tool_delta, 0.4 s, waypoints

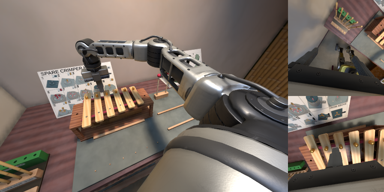R -229 309 421, 0 100 0, 92 0 39, 0. L -440 66 -63, 0 100 0, 70 0 72, 110. Base. Head -46 40. Camera 520, 0 64 76, 100 0 0

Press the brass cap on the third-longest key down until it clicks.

R499517521500499499500 L501500501 B500500500 E500500
